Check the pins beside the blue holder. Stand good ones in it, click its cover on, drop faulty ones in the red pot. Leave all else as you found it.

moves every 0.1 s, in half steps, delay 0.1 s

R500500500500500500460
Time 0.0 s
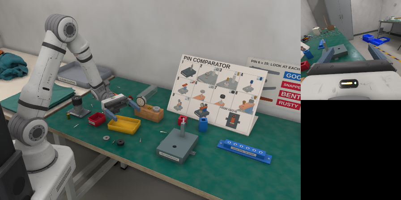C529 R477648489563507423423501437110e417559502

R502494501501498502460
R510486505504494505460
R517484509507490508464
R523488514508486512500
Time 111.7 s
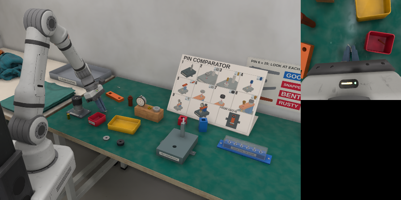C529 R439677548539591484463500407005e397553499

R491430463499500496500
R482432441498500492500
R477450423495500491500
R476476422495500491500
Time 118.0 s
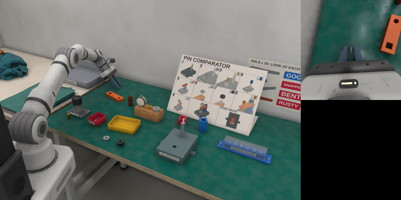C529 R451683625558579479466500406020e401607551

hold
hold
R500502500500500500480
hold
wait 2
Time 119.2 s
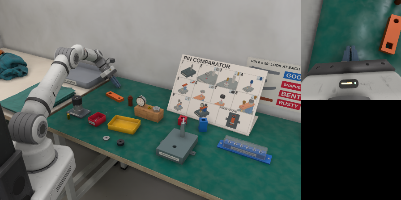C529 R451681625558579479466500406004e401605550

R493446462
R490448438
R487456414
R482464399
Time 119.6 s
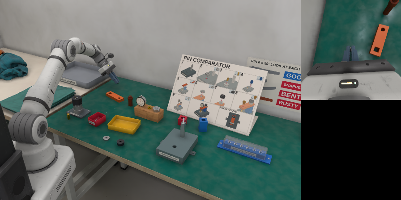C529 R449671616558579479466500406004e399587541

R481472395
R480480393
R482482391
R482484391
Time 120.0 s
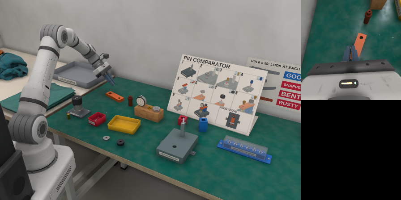C529 R446666594558579480466501406004e397569525

R482488391
R480490391
R480490391
R482492391
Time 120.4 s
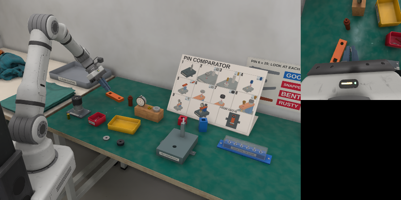C529 R442663571558579480466501406004e394557509

R482494391
R482498393
R482502393
R481508397
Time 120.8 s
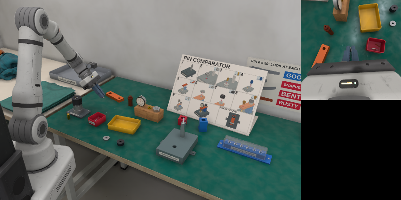C529 R438662548558579480466501406004e391549493

R484514407
R488522424
R491528442
R493530464
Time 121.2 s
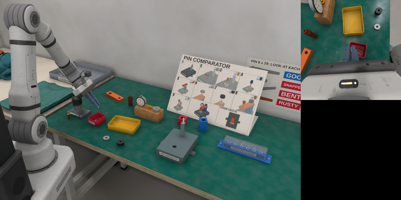C529 R435666530558579479466500406004e389547485

R497526482
R498516494
hold
hold
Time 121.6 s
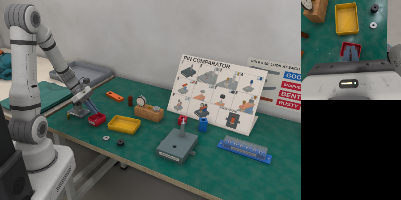C529 R434670527558579479466500406004e390547487

hold
hold
hold
R501514502
R501528504
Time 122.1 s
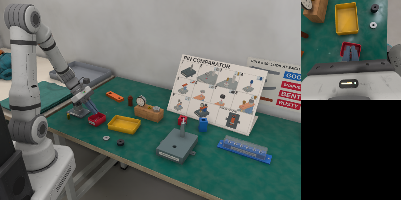C529 R434670527558579479466500406004e390547488

R501532504
R501524502501500502510
R499514498
hold
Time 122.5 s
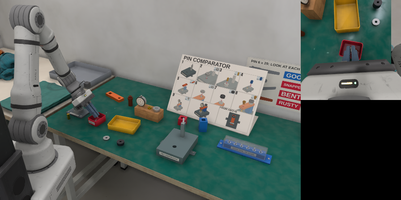C529 R434676527558579479466500406004e391549493

hold
hold
hold
hold
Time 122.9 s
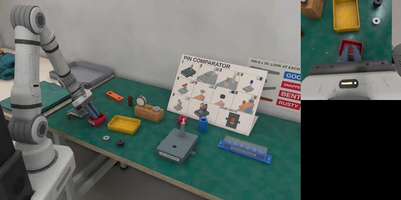C529 R434676527558579479466500406014e391549493

R500484500
R500464500499500498540
R496444495499500498540
R492432488500500500540
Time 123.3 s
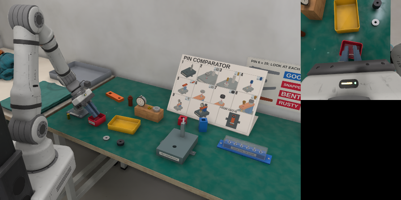C529 R434671527558579479466500406014e389547487

R486420473500500500540
R479416458500500500540
R476424455500500500536
R477438459
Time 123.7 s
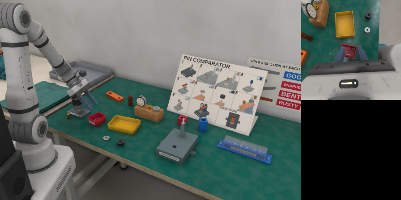C529 R431655521558579479466500406048e385543464

R481462464
R485484471
R491498484
hold
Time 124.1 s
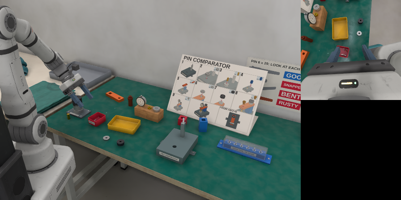C529 R427648514558579480466500406070e383543454

hold
hold
hold
hold
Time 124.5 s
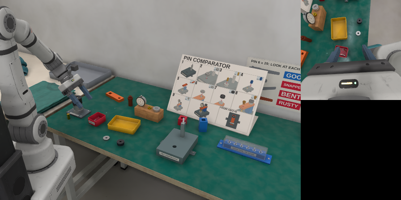C529 R427648514558579479466500406070e383543454

hold
hold
hold
hold
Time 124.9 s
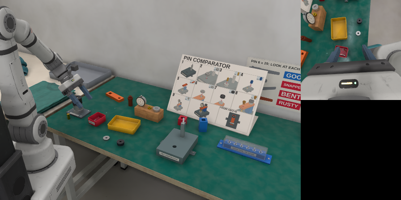C529 R427648514558579479466500406070e383543454

hold
hold
hold
hold
